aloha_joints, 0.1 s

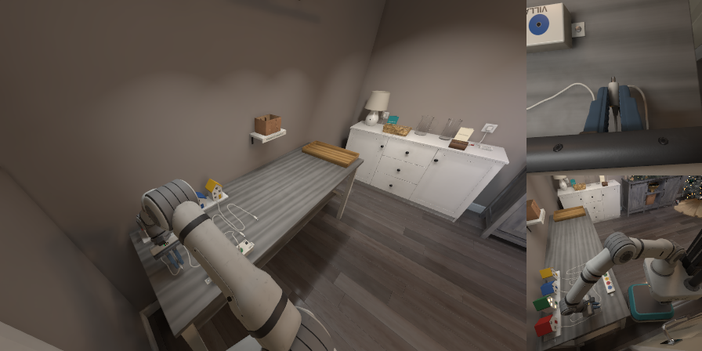R joints -26 55 79 0 77 9, 532 226 843, -47 -22 -85, -31 95 -8, 11. Torso joints 500. Base. Camera 2 108 1551, 74 -39 -55, -47 -88 0
[-0.445, 0.964, 1.387, 0.004, 1.341, 0.152, 0.10, 0.500, 0.000, 0.000, 0.000]

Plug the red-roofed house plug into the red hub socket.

[-0.459, 0.843, 1.550, -0.093, 1.178, 0.142, 0.00, 0.500, 0.000, 0.000, 0.000]
